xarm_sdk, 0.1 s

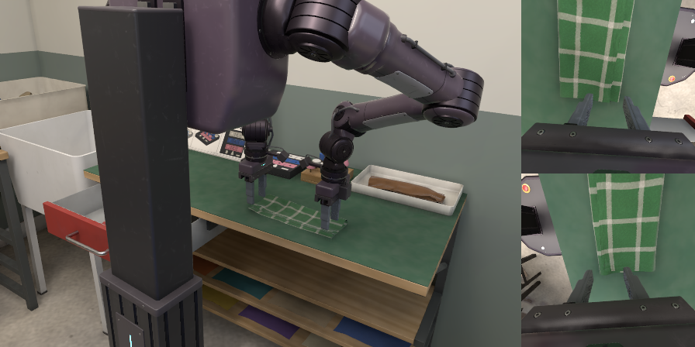R 391 -117 866, 3 0 -100, 100 4 3, 49. L 387 125 865, 4 0 -100, -100 -4 -4, 49. Base. Camera -526 -546 1404, 75 54 -38, 59 -81 2
right.set_servo_cartesian([390.6, -117.5, 866.0, 178.0, -0.1, 92.3])
right.set_gripper_position(376)
left.set_servo_cartesian([387.3, 124.5, 865.0, -177.6, -0.1, -87.7])
left.set_gripper_position(377)
base.move(0.0, 0.0, 0.0)

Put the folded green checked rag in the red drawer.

right.set_servo_cartesian([391.6, -117.3, 854.4, 178.0, -0.1, 92.3])
left.set_servo_cartesian([386.3, 124.3, 853.3, -177.7, -0.2, -87.7])
base.move(0.0, 0.2, 0.0)
